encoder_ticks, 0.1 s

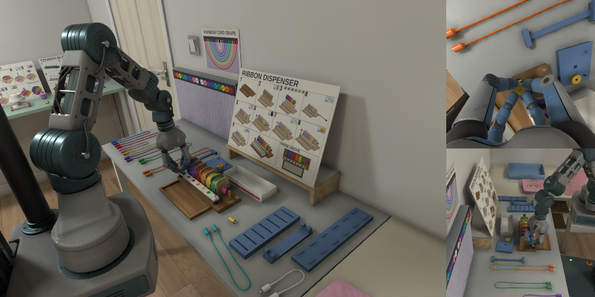R joints -95 54 28 116 6 32 93, 347 389 63, 11 -1 -99, 57 -82 8, 19, tips 0 -20 157, 18 0 157, 0 18 156, -20 0 157. Torso joints 586. Base. Camera 157 -544 605, 33 82 -46, 91 -41 -9
971,2659,2369,3362,2112,2411,3101,19,0,-20,157,18,0,157,0,18,156,-20,0,157,586,0,0,2048

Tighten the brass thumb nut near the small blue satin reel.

967,2659,2371,3358,2116,2415,3136,4,0,9,140,-21,0,128,0,-18,130,20,-1,127,586,0,0,2048
